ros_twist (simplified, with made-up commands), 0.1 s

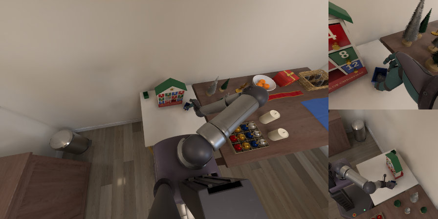R 509 -192 68, 44 39 -81, 67 -75 0, 46, tips 15 5 124, 15 88 125, 7 44 72, -10 40 62, -21 39 56. Base. Camera 7 139 936, 49 -9 -87, -19 -98 0

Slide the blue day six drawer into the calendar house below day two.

twist: {linear: {x: -0.010, y: 0.016, z: 0.023}, angular: {x: 0.01, y: -0.03, z: -0.98}}
gripper: {position: 0.046}
thumb: {thumb_x: 0.000, thumb_y: 0.000, thumb_z: 0.000}
index: {index_x: 0.000, index_y: 0.000, index_z: 0.000}
middle: {middle_x: 0.000, middle_y: 0.000, middle_z: 0.000}
ring: {ring_x: 0.000, ring_y: 0.000, ring_z: 0.000}
little: {little_x: 0.000, little_y: 0.000, little_z: 0.000}
cmd_vel: {linear: {x: 0.000, y: 0.000}, angular: {z: 0.00}}
